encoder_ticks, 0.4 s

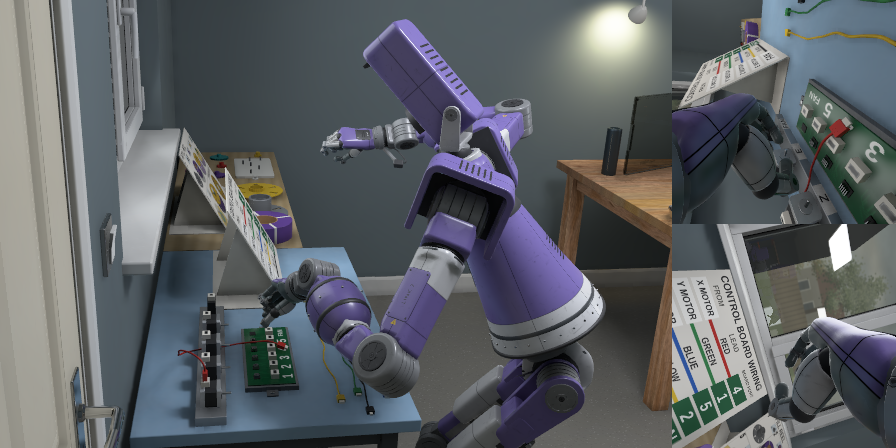R joints 89 116 -69 125 44 2 11, 469 -425 337, 77 -23 -59, 57 67 48, 13, tips 17 27 106, 17 67 108, 7 43 75, -10 40 66. L joints 45 41 -40 127 22 -56 -33, 491 99 82, 68 19 -71, -25 97 2, 13, tips 17 -27 107, 17 -67 108, 7 -43 74, -10 -40 66. Torso joints 402. Base. Camera 0 1576 843, 20 -92 -32, -97 -22 3
3059,3364,1266,3470,2553,2074,2174,13,17,27,106,17,67,108,7,43,75,-10,40,66,2563,2514,1590,3489,2293,1407,1671,13,17,-27,107,17,-67,108,7,-43,74,-10,-40,66,402,0,0,2048

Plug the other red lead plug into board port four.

3058,3364,1267,3469,2553,2075,2175,13,17,27,106,17,67,108,7,43,75,-10,40,65,2667,2513,1590,3414,2546,1314,1653,13,17,-27,107,17,-67,108,6,-43,74,-10,-40,66,402,0,0,2048
